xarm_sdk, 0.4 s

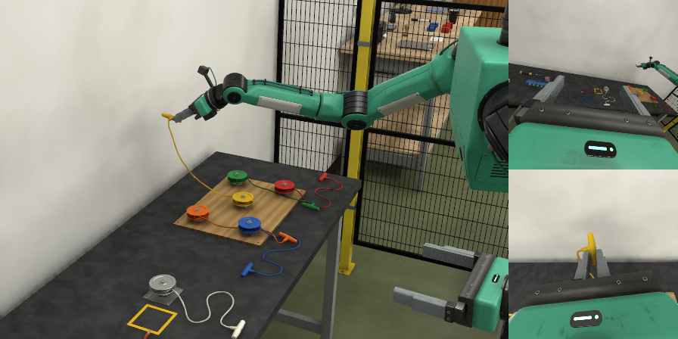R 901 -363 334, 85 -9 -52, -11 -99 0, 13. L 283 622 502, 91 -40 -7, -40 -91 7, 110. Base. Camera 406 1415 1020, 13 -90 -42, -99 -15 2
right.set_servo_cartesian([901.1, -363.3, 334.5, -179.9, -58.5, -6.4])
right.set_gripper_position(100)
left.set_servo_cartesian([283.1, 622.1, 502.1, 134.0, -84.1, 22.2])
left.set_gripper_position(850)
base.move(0.0, 0.0, 0.0)

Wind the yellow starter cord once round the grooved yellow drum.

right.set_servo_cartesian([900.7, -362.0, 333.5, -180.0, -58.5, -5.9])
right.set_gripper_position(0)
left.set_servo_cartesian([282.7, 621.5, 502.6, 134.3, -84.2, 21.9])
base.move(0.0, 0.2, 0.0)
